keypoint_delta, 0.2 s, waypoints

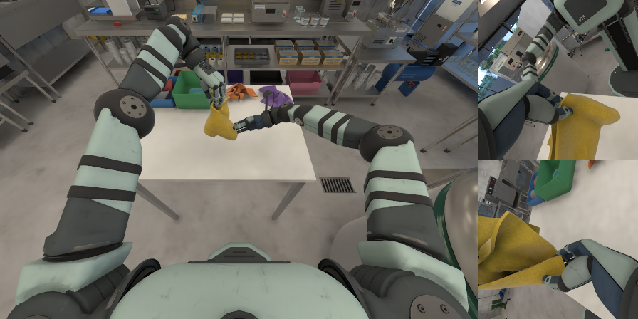R -21 442 442, -89 2 -46, -32 70 64, 32, tips 13 17 104, 18 62 106, 3 62 105, -11 61 102. L -75 330 439, 11 99 -9, -80 14 58, 0, tips 19 -29 105, 19 -43 106, 3 -39 105, -10 -38 103. Base. Head 0 56. Camera 1412, 0 83 56, 100 0 0

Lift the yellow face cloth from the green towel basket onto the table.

R500500500498505505502495495t500503500i500494500m500495500r500494500 L500500500500500500500500500t497476490i497515493m501505497r500500500 B500500500
